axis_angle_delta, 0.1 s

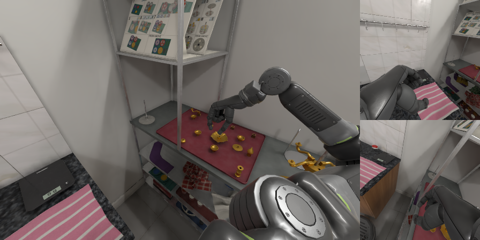R 222 -434 292, 0 26 -97, 100 0 0, 10, tips 15 29 124, 15 65 126, 6 43 74, -10 40 66, -21 39 60. L 301 318 365, 8 -70 -71, -98 10 -20, 40, tips 15 -20 124, 21 -74 125, 4 -74 125, -12 -75 122, -27 -77 109. Base. Head -47 33. Camera 58 -65 584, 56 -61 -56, -73 -68 1

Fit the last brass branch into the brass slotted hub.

right position: 0.0 0.0 0.0; rotation: 0.00 -0.95 -0.31 0.1; gripper: 1.0; thumb: 0.0 0.0 0.0; index: -0.1 0.0 0.0; middle: 0.0 0.0 0.0; ring: 0.0 0.0 0.0; little: 0.0 0.0 0.0
left position: 0.0 0.0 0.0; rotation: -0.34 0.87 -0.34 0.1; gripper: 4.0; thumb: 0.0 0.0 0.0; index: 0.0 0.0 0.0; middle: 0.0 0.0 0.0; ring: 0.0 0.0 0.0; little: 0.0 -0.1 0.0
base: 0.0 0.0 5.5
